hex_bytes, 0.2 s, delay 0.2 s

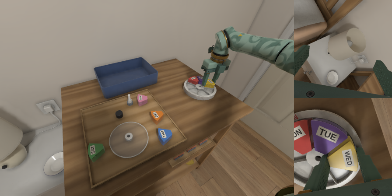R 317 378 525, 1 100 -1, 97 0 24, 45. L -527 56 -41, -55 66 51, 30 -42 86, 110. Base. Head -25 43. Camera 1222, 0 68 73, 100 0 0

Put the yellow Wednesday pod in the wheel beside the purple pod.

7FA8038068008008009C7800800800800800800000800800800800800
